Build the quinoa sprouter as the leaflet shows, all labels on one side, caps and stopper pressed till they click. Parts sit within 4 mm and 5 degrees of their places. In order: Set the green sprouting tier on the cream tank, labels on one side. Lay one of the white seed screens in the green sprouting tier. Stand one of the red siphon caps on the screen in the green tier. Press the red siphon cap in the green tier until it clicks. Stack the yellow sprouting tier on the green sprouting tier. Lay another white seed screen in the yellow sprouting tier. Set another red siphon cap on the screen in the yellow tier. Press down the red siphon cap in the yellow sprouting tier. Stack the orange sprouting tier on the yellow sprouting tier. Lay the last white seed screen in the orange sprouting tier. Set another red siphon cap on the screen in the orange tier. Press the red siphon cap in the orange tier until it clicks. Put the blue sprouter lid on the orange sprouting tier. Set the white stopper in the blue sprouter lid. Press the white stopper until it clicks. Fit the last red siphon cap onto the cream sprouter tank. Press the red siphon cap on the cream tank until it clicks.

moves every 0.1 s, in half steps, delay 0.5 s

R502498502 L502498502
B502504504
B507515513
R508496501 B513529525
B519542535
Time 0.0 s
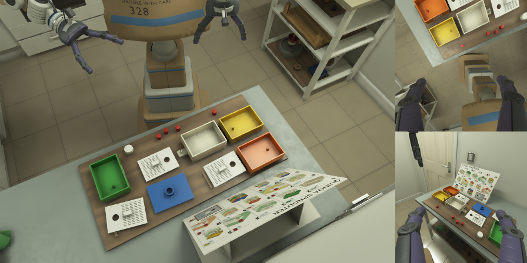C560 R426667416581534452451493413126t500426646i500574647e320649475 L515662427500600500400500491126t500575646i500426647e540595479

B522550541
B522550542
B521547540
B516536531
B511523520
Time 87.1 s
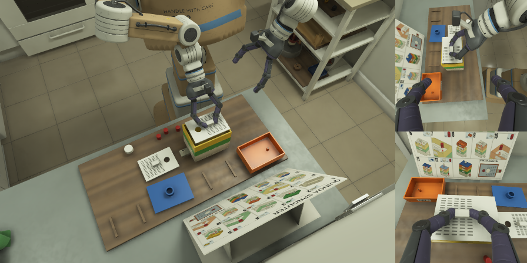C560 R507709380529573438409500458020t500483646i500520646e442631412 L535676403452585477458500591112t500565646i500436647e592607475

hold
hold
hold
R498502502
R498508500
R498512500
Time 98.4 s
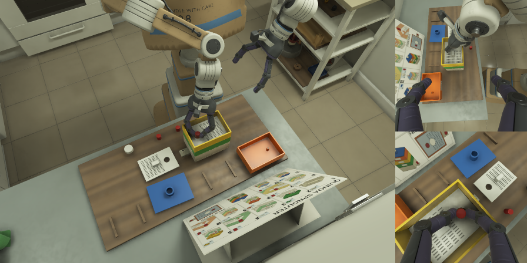C560 R497719375487590458405500530012t500485645i500514645e461630421 L535676403452585477458500591112t500565646i500436647e592607475

R497484504i500502501
R497476504
R497472504i500502501
R498478502t500499500
hold
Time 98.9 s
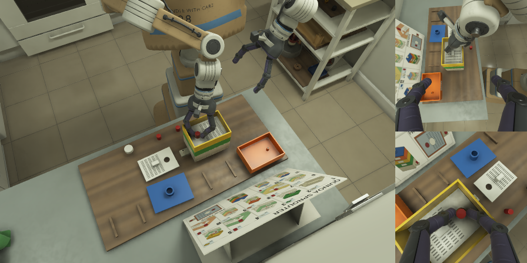C560 R497719375487590458405500530018t500482645i500517645e461630421 L535676403452585478458500591112t500565646i500436647e592607475

Ri500501500
hold
hold
Rt500504500i500495500
Ri500495500
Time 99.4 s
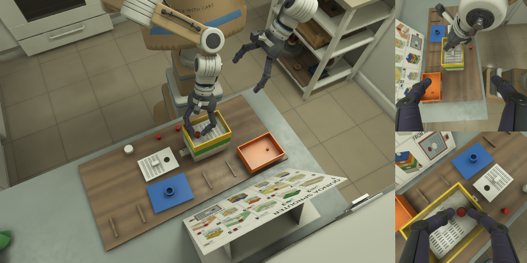C560 R497714375487590458405500530022t500480646i500519646e460627422 L535676403452585477458500591112t500565646i500436647e592607475

hold
Rt500504500i500495500
Ri500495500
Rt500504500i500495500
Rt500504500i500495500
Rt500504500i500495500
Rt500504501i500495500
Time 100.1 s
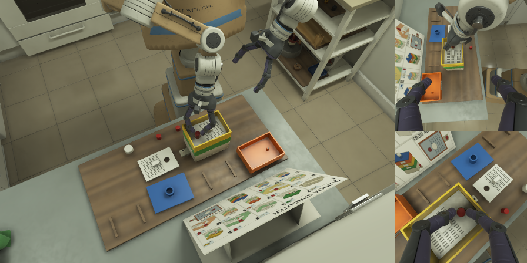C560 R497714375487590458405500530016t500483646i500516646e460627422 L535676403452585477458500591112t500565646i500436647e592607475

Rt500504501i500495500
Rt500504500
Rt500503498i500495498
R498502502t500511495i500483492
R498510502t500506498i500491496
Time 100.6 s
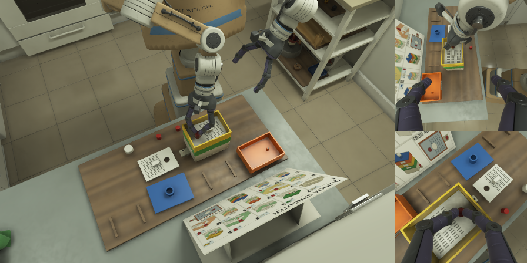C560 R497714375487590458405500530003t500489646i500509647e460627422 L535676403452585477458500591112t500565646i500436647e592607475

R498516502t500504499i500494498
R498522500t500506498i500492497
R498524500
R500524500t500508496i500491497
R500526500t500509496i500490497
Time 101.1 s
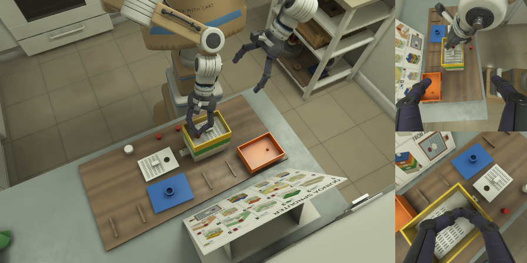C560 R497714375487590458405500530000t500493646i500505646e460627422 L535676403452585477458500591112t500565646i500436647e592607475

Ri500489497
R500524500t500510495i500487496
Rt500511495i500486495
Rt500512495i500485495
R500514502t500510495i500488496
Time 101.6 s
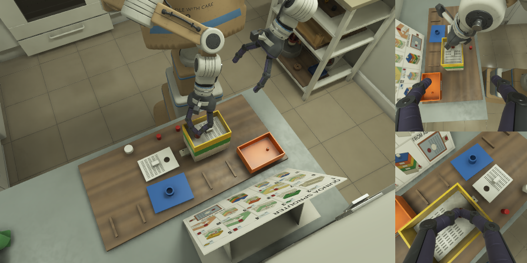C560 R497715375487589457405501531000t500492646i500504644e461628422 L535676404452585477458500591112t500565646i500436647e592607475

R501496504500500500500t500501498i500499500
R501490506t500491500i500512502
Rt500487501i500516502
R497502506t500489501
R497518504i500509501
R498526502502500500500
R498520500
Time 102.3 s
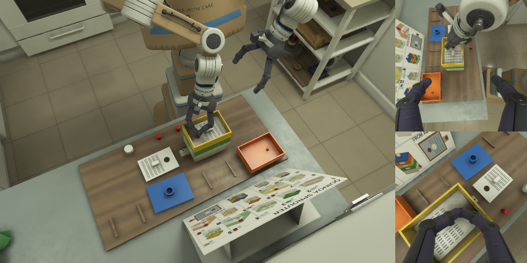C560 R497715375487590457405500531000t500491645i500505645e461628422 L535676403452585478458500591112t500565646i500436647e592608475

R498510502
hold
hold
hold
hold
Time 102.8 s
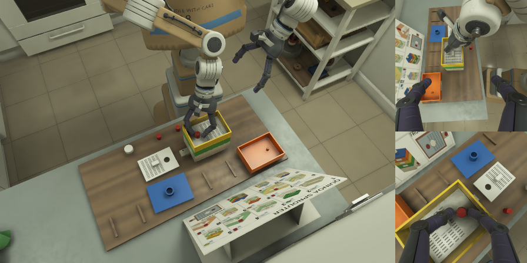C560 R497718375486590458405500531024t500479646i500520647e462630421 L535676403452585477458500591112t500565646i500436647e592607475

Rt500505500i500495500
hold
Rt500505500i500495500
Rt500505500i500498500
Rt500505498i500492497
Rt500509496i500484493
Rt500513493i500477489
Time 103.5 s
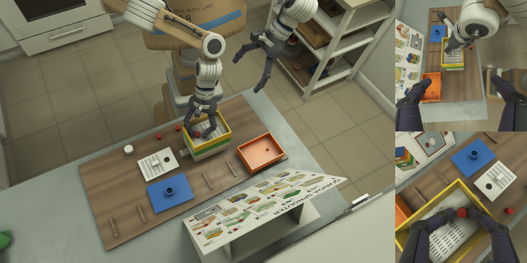C560 R497719375487590458405500531023t500480646i500520647e462630421 L535676403452585477458500591112t500565646i500436647e592607475

Rt500508496i500485494
R498496502t500504498i500492497
R498492502t500504499
hold
hold
hold
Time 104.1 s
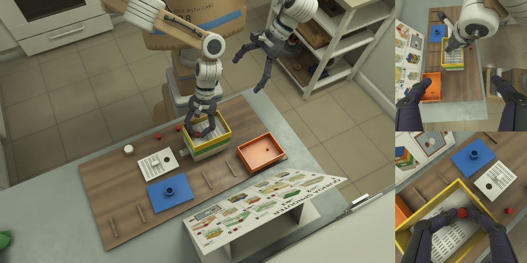C560 R497719375486590458405500531012t500486645i500515646e462631421 L535676403452585478458500591112t500565646i500436647e592607475

hold
R495500503
R497502504
R497502504
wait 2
Rt500503499i500496499 L504514490
Rt500499500i500499500 L509530479500500502500
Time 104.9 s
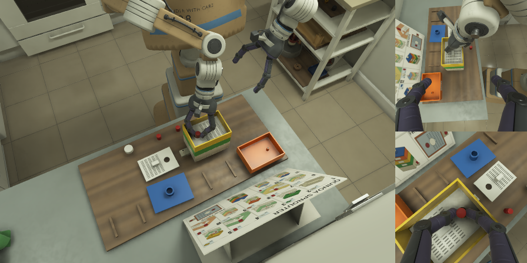C560 R497719375486590458405500531013t500485646i500515646e462630421 L535676403452585477458500591112t500565646i500436647e592607475

Rt500498500i500502500 L515542472
Rt500496500i500504500 L517546470497498504500
L517548468495498503500
L518552464495498503500
L518556462497500506500
R496494501t500498501i500502500 L520556461497498506500
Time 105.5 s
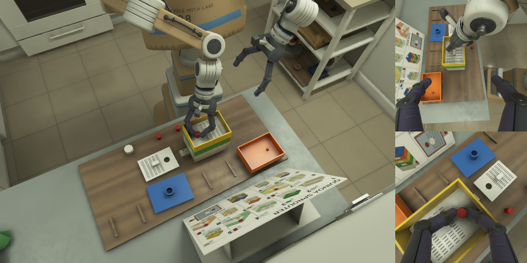C560 R497719375487590458405500531014t500485645i500516646e462631421 L536679401451584478458500591112t500565646i500436647e592609473

R494474501 L520556461497498506500
R484452501t500498500 L518556462495498505500
R455454501496500501500t500499500 L520556463495498505500
R425470498491500503500t500499500 L520556463495498505500
R406484495487500504500 L518558462497498506500
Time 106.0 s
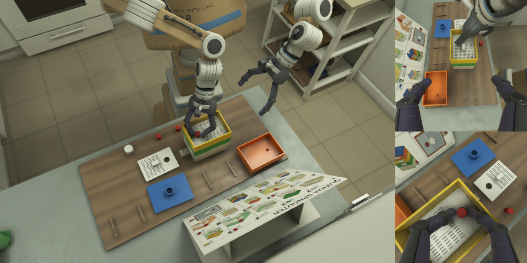C560 R497719375487590458405500531019t500482645i500518646e462631421 L542693392448582476457500590112t500565646i500436647e594619465

R402494495485500504500 L516556462497498506500
R400498494483500505500 L520556465495498505500
R401498497483500505500 L517552466495498503500
R407502498485502506500 L516550472497498504500
R415506497487502506500 L512548476497498504500
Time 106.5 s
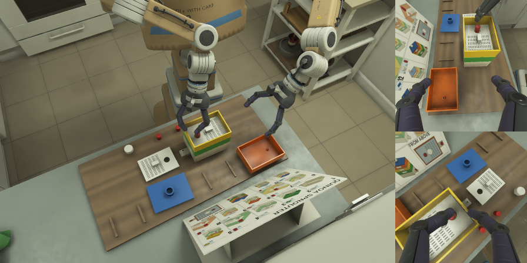C560 R489711375486588455405500530023t500480646i500520646e453623420 L548708381444579473456500590112t500565646i500436647e595633457

R430514497491500505500i500501500e469506491 L511544481
R445518500493500503500 L508538487
R467512501 L505522495
hold
hold
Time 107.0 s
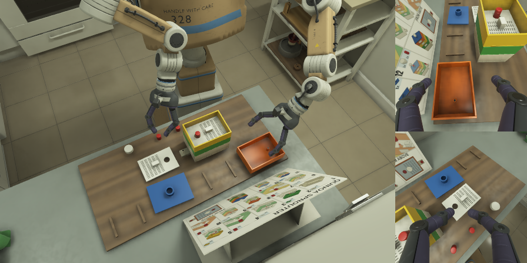C560 R464711373483580443405501530023t500480646i500520646e436619417 L552723371441576471456499590112t500565646i500436647e591649450

hold
L499498504
R500498502
R502498502
R502498500
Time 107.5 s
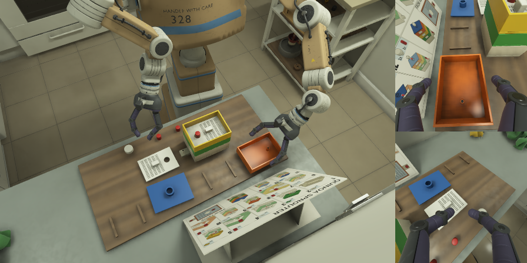C560 R452714372481577439405500530024t500480646i500521646e430621415 L554732367441575470455500589112t500565646i500436647e588659448

hold
hold
hold
L499512506
L499528506
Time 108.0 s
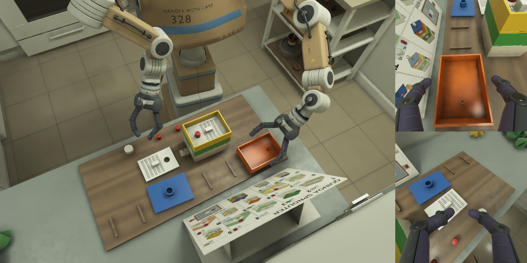C560 R452714372481577439405500530024t500480646i500521646e431621415 L554732367441575470455500589112t500565646i500436647e588659448

L499530506
L499520504
L499508504
hold
hold
hold
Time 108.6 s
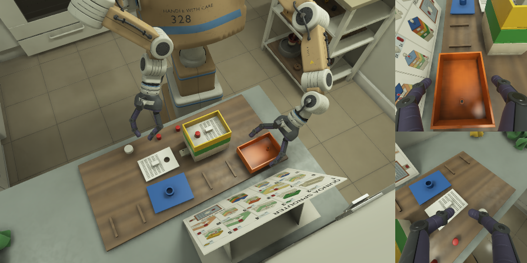C560 R452714371481577439405500530024t500480646i500521646e431621415 L554735367441575470455500589112t500565646i500436647e588662447

hold
hold
L497496506
L497496508
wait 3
L497496504t500488500i500510500
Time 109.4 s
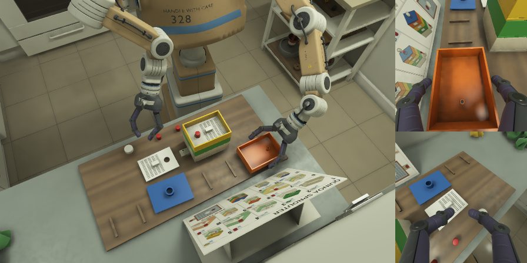C560 R452714371481577439405500530024t500480646i500521646e431621415 L554738367441575470455500589112t500565646i500436647e587665447

hold
Li500510499
Lt500502500i500499500
Lt500496501i500515501
Lt500483502i500532500
Lt500474500i500543496
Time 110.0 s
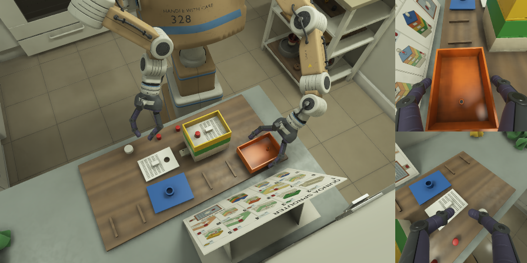C560 R452714371481577439405500530024t500480646i500521646e431621415 L554738368441575470455500589108t500562646i500438647e587664447

Lt500473500i500540496
L499484506t500469497i500543493
L499462506
L499436504
L499416504t500471498
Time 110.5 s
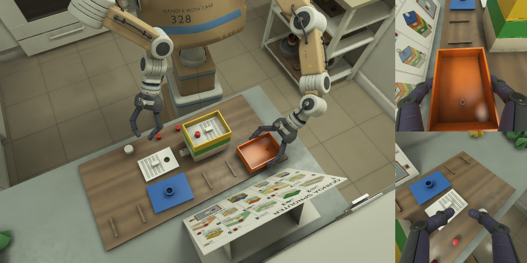C560 R452714371481577439405500530024t500480646i500521646e431621415 L554738367441575470455500589094t500557647i500446647e587664447

L495406505500500502500
L491398505499502504500
L478400509499504506500
L456408511499506506500
L434428518499506508500
L414448521499504508500
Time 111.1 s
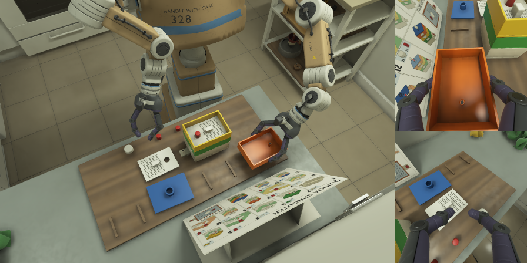C560 R452714371481577439405500530024t500480646i500521646e431621415 L554727368441575470455500589093t500556646i500446647e589655448

L407470526499502506500
L400488529
L404496530500500498500
L405498528501500494500
L411498527501500492500
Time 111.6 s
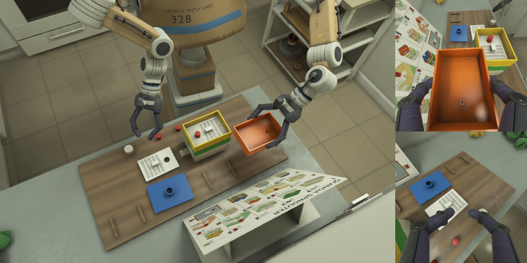C560 R452714371481577439405500530024t500480646i500521646e431621415 L545704369437572471457499590093t500556646i500446647e590640451

L423500524501500492500
L438506521501500494500
L451512517
L472512512500500498500
L487506506
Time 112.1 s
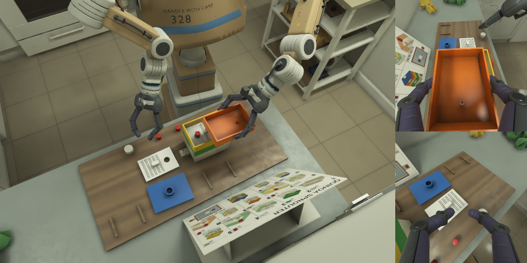C560 R452714371481577439405500530024t500480646i500521646e431621415 L520701375436571471458499591093t500556646i500446647e582632451

hold
hold
hold
hold
hold
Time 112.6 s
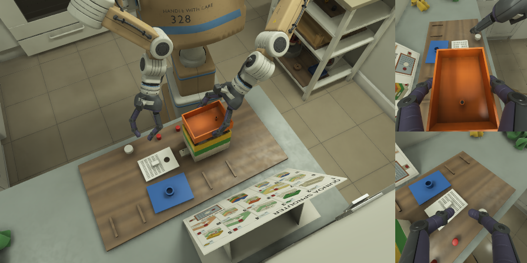C560 R452714371481577439405500530024t500480646i500521646e431621415 L505704379440575472458500591093t500556646i500446647e572630449

L504496503
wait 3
L502506500
L502514498
L502516500
L502512502
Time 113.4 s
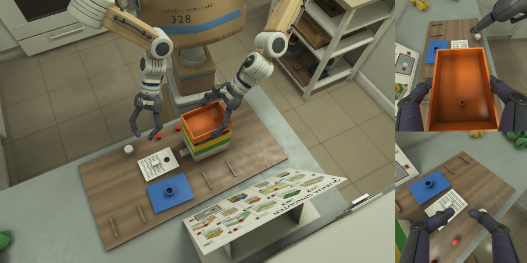C560 R452714371481577439405500530024t500480646i500521646e431621415 L505704379440575472458500591093t500556646i500446647e572630449

L501508504
L501506504
L501504504
L502502502
hold
hold
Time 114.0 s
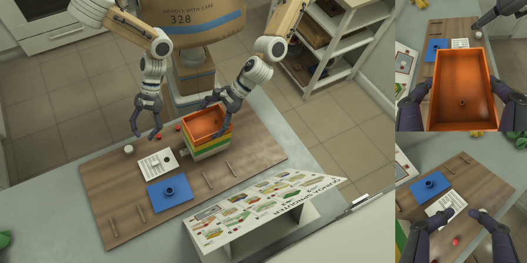C560 R452714371481577439405500530024t500480646i500521646e431621415 L506707379440575472458500591093t500556646i500446647e572633448

R507494519497492504500t500494500i500505500 L499500504t500477500i500533497
R513492534493482505500 Lt500492501i500511501
R515494537493478505500 L501498504t500501500i500499500
R511498530493478505500 L501498504500500498500t500503500i500497500
R509500522495476505500 Lt500505500i500496501
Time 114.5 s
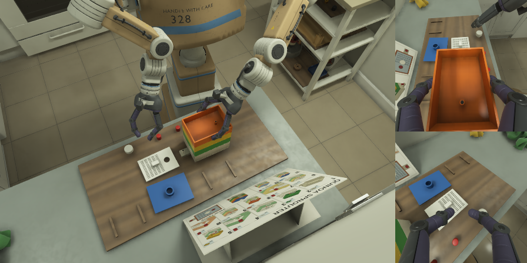C560 R452714371481577439405500530024t500480646i500521646e431621415 L506709379440575472458500591093t500556646i500446647e572633448

R503504517495476503500 L500498502t500510499i500491500
R499508506498476502500 Lt500507500i500493500
R496514497498476500500 L499492504t500503500i500497499
R494518487500474498500 L503468507
R493520483500474498500e397552476 L511440510
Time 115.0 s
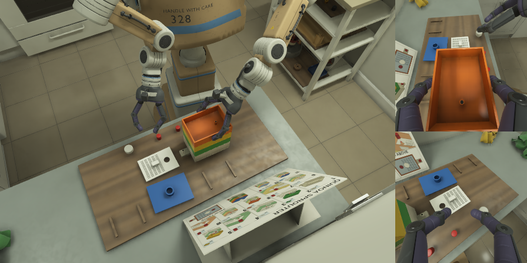C560 R455714378488573433401498515035t500474646i500525646e434619417 L506709379440575472458500591099t500558646i500442647e572633448

R492522476500474498500e377570481 L523418522
R490524472500476498500e365578493 L536408532
R490524470500476498500e369584508 L544408539
R493524465501474496500e380584520 L552406545
R498524459503476496500e409568524 L551406546
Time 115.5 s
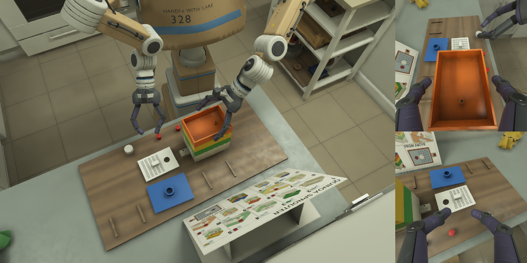C560 R455718377503572431400497492035t500474646i500526646e426623414 L506705379441575472458500591112t500565646i500436647e572632448

R505524456505476497500 L553406547
R510524459504478499500 L553408547
R518522462504480499500 L554408545
R523522471504486501500 L550412544
R525520480504490501500 L546416542
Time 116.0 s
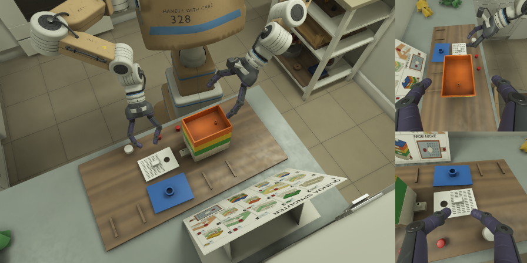C560 R453725368519573434404498471035t500474646i500526646e396642413 L516682387441575471457501590112t500565646i500436647e581617459

R517510493 L541426537
R508502499502498500500 L534438532
R502498502 L521462521
hold
hold
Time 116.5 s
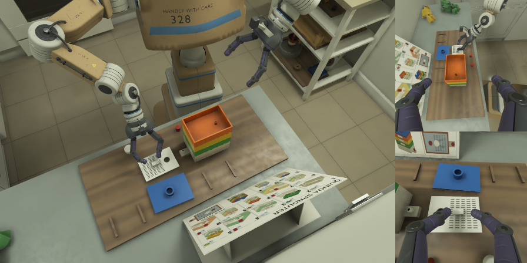C560 R457733358528576441410499456035t500474646i500526646e390650414 L529659399440575471457501590112t500565646i500436647e591606476

hold
L500496502
hold
R501496504
R501494504
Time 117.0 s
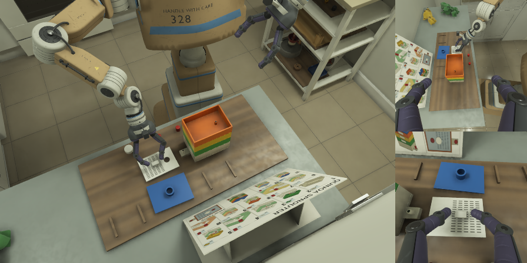C560 R458734357529577443411500455035t500474646i500526646e392651413 L535649404440575472457500591112t500565646i500436647e594602484

hold
hold
hold
R499514504
R499530504
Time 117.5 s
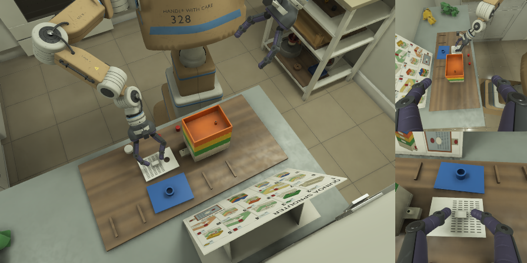C560 R458734357529577443411500455035t500474646i500526646e392651413 L535649403440575472458500591112t500565646i500436647e594602484

R500530502
R502520502
hold
L501498504
R500496502
hold
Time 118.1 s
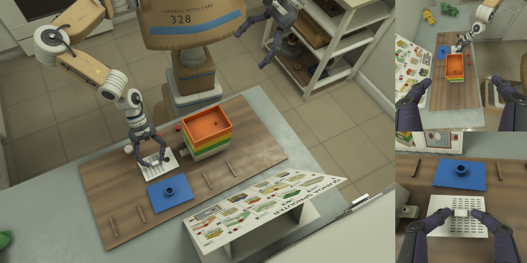C560 R458738358529577443411500455035t500474646i500526646e392653412 L535649403440575472458500591112t500565646i500436647e594602484

Rt500505500i500495500
Rt500502500i500498500
Rt500509498i500487497
Rt500504500i500496500
Ri500497501
Rt500504499i500494499
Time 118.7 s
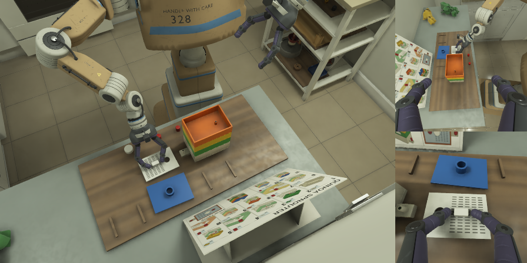C560 R458740358529577443411500455035t500474646i500526646e393654412 L535649403440575472458500591112t500565646i500436647e594602484

Rt500513495i500480492
Rt500521490i500469484
R502494502t500521490
R502472502t500522490i500469484
R502446502
R499422504
R501406504e496444512
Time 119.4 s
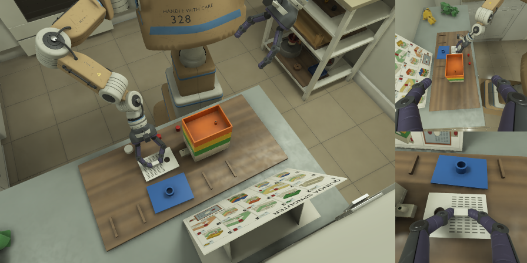C560 R458740358529577443411500455020t500481645i500518646e393654412 L535649403440575472458500591112t500565646i500436647e594602484

R503396505500502500500e502438512
R507392507502506498500e508436513
R518392517507512497500
R534396528509516497500
R555414539509514497500
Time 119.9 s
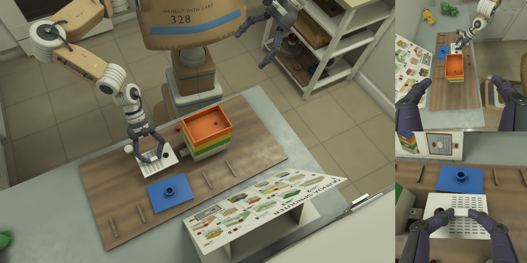C560 R458728358529577443411500455019t500482645i500518645e391649413 L535649403440575472458500591112t500565646i500436647e594602484

R574432546509508497500
R585456550508496499500
R594472549508486501500
R596490543502484502500e580478492
R593502537495486503500
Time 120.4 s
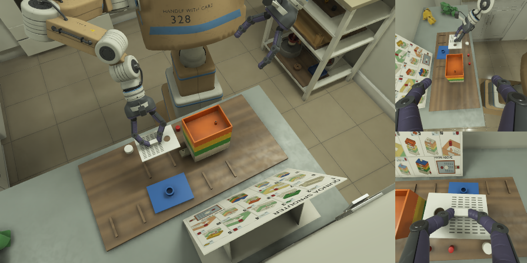C560 R463702361526578443407504462019t500482645i500518645e394633417 L534649403440575472458500591112t500565646i500436647e594602484

R586508532491494503500
R575514526488502502500
R557522521490504500500
R538524516494504501500
R519516509496502499500
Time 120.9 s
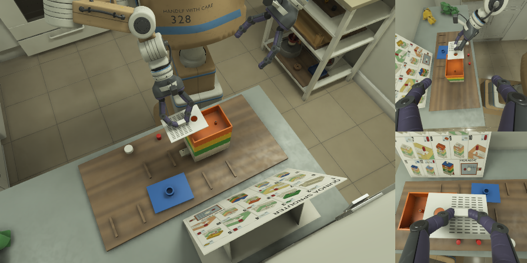C560 R486694373529581449410505457019t500482645i500518645e413622416 L535649403440575472458500591112t500565646i500436647e594602484

R505504505
hold
hold
hold
hold
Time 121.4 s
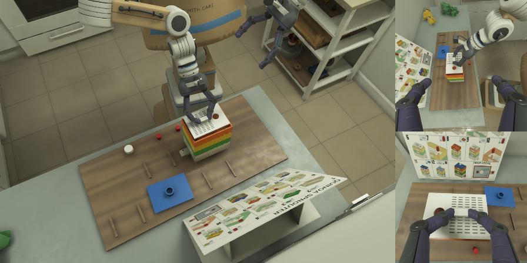C560 R502700378527577443410500457019t500482645i500518645e434622415 L535649403440575472458500591112t500565646i500436647e593602484

R496498501
hold
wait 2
R498500502502500502500
R498506502505500505500
R498510502
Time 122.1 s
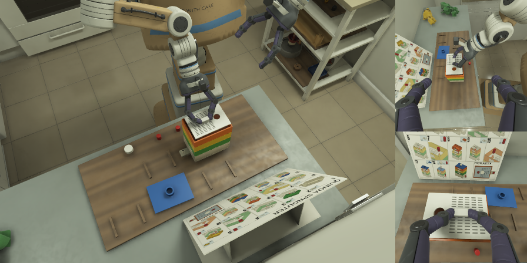C560 R502700378528577442410500457019t500482645i500518645e435623415 L535649403440575472458500591112t500565646i500436647e594602484

R498510502
R498512502
R500514502
R500514502
R497514504
